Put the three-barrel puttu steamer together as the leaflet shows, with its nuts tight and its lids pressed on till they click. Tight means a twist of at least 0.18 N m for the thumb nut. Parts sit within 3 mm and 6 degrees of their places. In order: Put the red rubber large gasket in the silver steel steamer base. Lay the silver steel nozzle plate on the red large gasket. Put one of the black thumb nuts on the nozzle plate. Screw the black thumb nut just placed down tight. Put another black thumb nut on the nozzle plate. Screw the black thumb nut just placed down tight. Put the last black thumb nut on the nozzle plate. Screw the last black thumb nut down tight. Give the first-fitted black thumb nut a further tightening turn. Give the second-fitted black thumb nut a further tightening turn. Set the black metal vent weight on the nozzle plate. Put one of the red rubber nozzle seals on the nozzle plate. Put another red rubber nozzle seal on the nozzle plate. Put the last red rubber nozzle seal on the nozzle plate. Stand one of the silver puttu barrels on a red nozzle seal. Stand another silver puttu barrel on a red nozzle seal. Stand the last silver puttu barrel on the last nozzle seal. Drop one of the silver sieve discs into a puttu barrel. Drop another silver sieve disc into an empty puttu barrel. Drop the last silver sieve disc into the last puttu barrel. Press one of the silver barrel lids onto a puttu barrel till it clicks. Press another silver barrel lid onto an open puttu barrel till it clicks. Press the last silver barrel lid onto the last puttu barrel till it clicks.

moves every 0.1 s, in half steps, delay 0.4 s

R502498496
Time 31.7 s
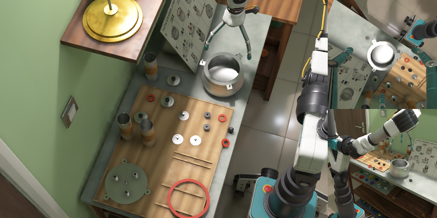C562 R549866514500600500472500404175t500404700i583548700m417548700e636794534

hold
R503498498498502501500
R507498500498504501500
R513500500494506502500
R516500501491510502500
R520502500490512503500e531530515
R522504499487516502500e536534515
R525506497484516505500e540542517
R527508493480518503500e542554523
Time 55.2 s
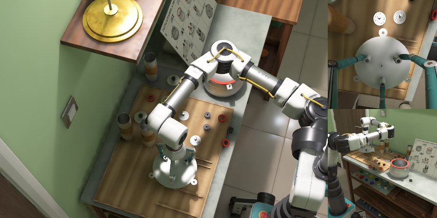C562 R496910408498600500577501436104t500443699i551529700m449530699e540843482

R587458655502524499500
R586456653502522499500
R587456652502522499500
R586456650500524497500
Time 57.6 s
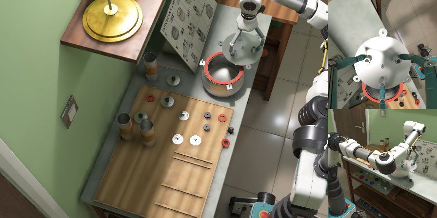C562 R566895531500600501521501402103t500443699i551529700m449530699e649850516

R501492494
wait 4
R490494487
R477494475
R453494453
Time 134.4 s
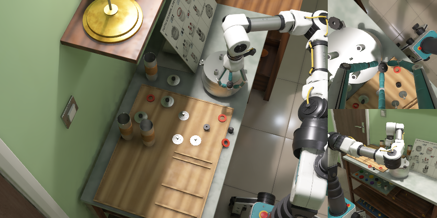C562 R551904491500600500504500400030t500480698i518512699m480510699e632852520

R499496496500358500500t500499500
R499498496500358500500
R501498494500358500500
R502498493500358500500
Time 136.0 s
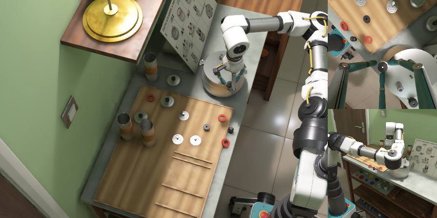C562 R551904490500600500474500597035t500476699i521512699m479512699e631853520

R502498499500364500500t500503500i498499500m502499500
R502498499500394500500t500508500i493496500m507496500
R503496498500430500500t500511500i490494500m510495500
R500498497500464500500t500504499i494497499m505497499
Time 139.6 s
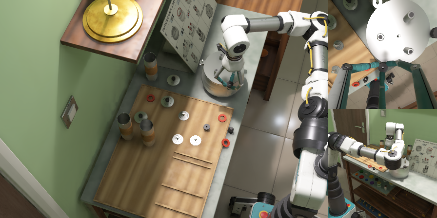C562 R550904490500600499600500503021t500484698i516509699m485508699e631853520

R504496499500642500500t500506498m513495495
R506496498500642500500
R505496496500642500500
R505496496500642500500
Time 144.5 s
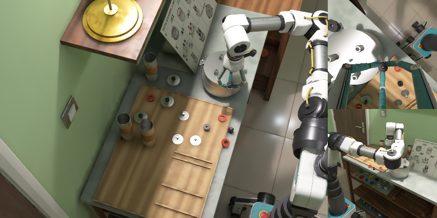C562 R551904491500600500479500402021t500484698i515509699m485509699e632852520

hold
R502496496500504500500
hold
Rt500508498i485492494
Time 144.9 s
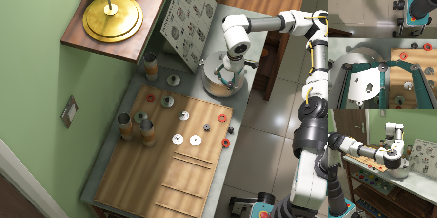C562 R551904491500600500424500435021t500484698i515509699m485509699e632852520

hold
Rt500504499i492496497m507496498
Rt500500499i500500501m501500500
R500494497t500499500i501501500m499501500
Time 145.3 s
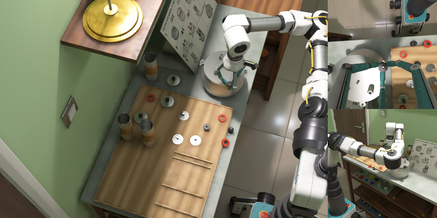C562 R551904491500600500421500438021t500484699i515509699m485509699e632852520

Rt500499500i501501500m499501500
Rt500498500i502501499m499501499
Rt500497500i502501500m498501500
Rt500497500i503501500
Rt500497500
R500494497t500497500m498501500
R502482496t500498501i501500500
R500466493500494500500t500498501
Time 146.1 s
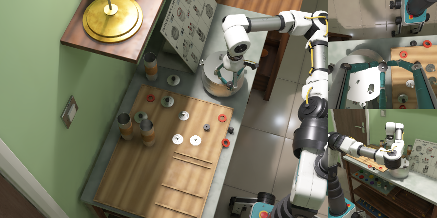C562 R551903491500600500421500438028t500480699i518511699m482511699e632852520

R488458477500466500500
R472460456500430500500t500498500i502501500m498501500e428540504
R453484430500396500500e408534503
R443508413502376499500e401518501
R440530405503366500500e402508495
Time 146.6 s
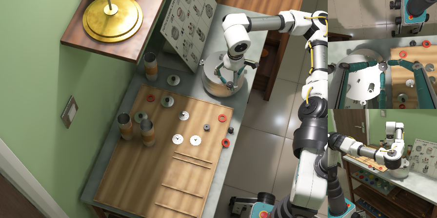C562 R551901490500600500422500438034t500477699i520512699m480512699e631853520

R439542404501364502500e410510492
R441552407500364500500e414508489
R443560410498362501500e418516483
R448570416498362501500e430526482
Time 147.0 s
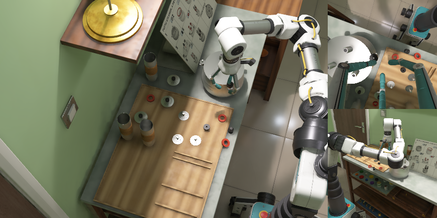C562 R545898482500600500461500408038t500475699i522513699m478513699e617859520

R452576426498366501500e439536481
R466574443498384501500
R479566461498406501500
R490548480500436503500
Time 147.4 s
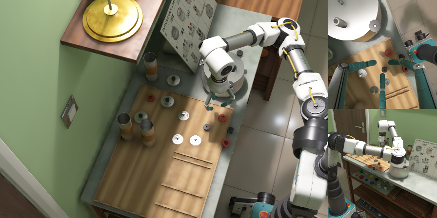C562 R534906466500600500537500407038t500475699i522513699m478513699e600861519

R498530491501460502500
R499514496501480502500
R500504497
hold
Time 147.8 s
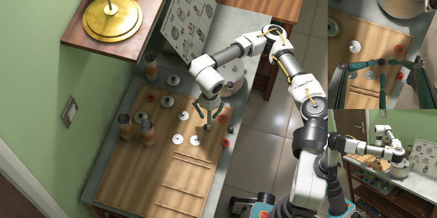C562 R527919456501600500588499453038t500475699i522513699m478513699e590867515

hold
R502510496
R502524496
R503536498
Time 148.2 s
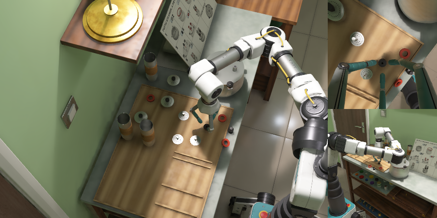C562 R527923456500600500595500470038t500475699i522513699m478513699e590868515

R502536499
R502528499
R500518497t500503500i498499500m501499500
R500510497t500508500i493496500m506496500
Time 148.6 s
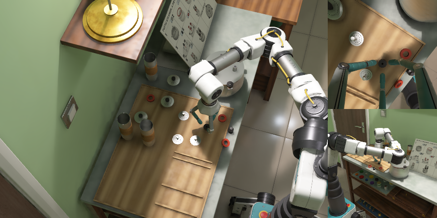C562 R527926455500600500595500470038t500475699i522513699m478513699e590869515

Rt500512500i490494500m509494500
R500502497t500505500i491495500m509494500
Ri499500500m500500501
Rt500504498i494497497m505498498
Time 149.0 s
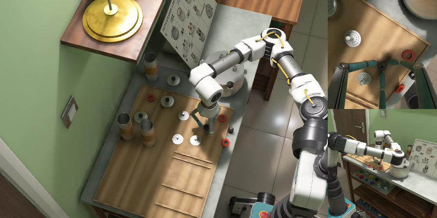C562 R527931455500600500595500470032t500478699i520511699m480512699e591871515

Rt500509497i489494495m510495496
Rt500511496i485491494m514492494
Ri486491495
Rm513493495
hold
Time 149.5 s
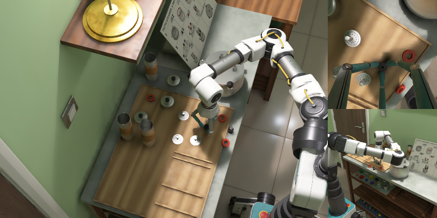C562 R527931455500600500595500469023t500483699i516509700m483509700e591871515

R502490499500498500500
R502476499500494500500
R502452509500472500500
R499428526500434500500
R499414548500400500500
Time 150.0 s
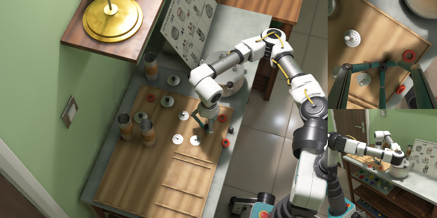C562 R527931455500600500595500469021t500484699i515509699m485509699e591871515

R497412570500378500500
R497418587500370500500
R495426598500366500500
R495432604500366500500
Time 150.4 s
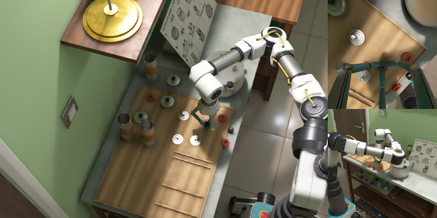C562 R527925457500600500599500483021t500484699i515509699m485509699e591868515

R494436606500364500500
R494440606500364500500m513494496e540468510
R495442608501364502500
R495444608501366502500
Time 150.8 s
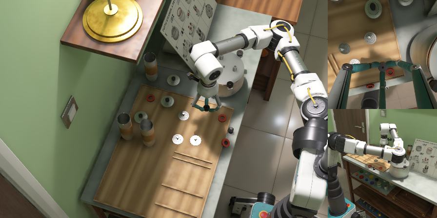C562 R526912470500600499585500552021t500484699i515509699m485509699e597862518

R495444611501366502500
R494446609503366500500
R495450611503364500500
R495460601503376500500
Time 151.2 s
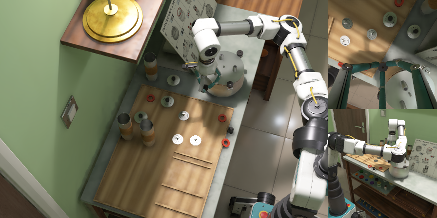C562 R525902489500600499525501597021t500485699i516509699m485509699e603856520

R496474585502398499500
R498488558502426499500
R499500533503452500500
R501504514501474502500
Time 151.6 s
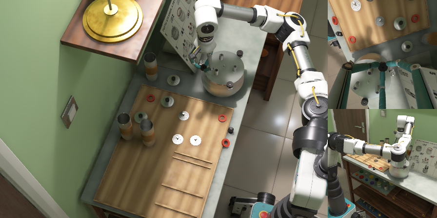C562 R524893508500600499450501587021t500485698i516509699m485509699e606853520

R501502504501488502500
hold
Rt500508498m513494495
hold
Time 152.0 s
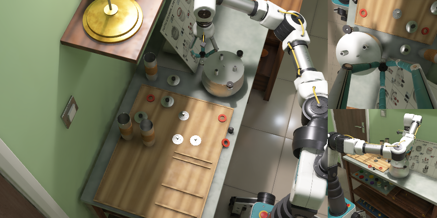C562 R524891520500600500414501551021t500485698i516509699m485509699e606852520

hold
R503510498500492500500
R505524496501482502500
R506536498500476503500
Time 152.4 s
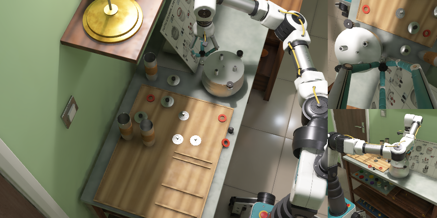C562 R523891521500600500412500548021t500484699i516509699m485509699e606852520

R506536498500476503500i485493494m512495496
R505528496500480503500
R503518498500486503500
R502510496
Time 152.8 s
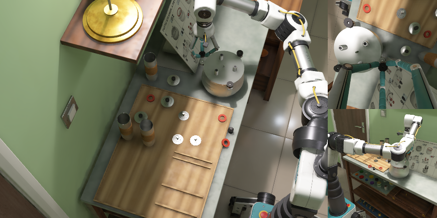C562 R524893521500600500411500545021t500484699i516508699m486509698e607852520

R502508496
R500508497
R500508497
R500510497
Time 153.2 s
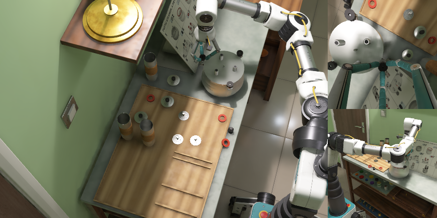C562 R524899521498600500406499534021t500484699i516509699m485509698e610854521

R502510496
R502510496
R503506498
R502504499
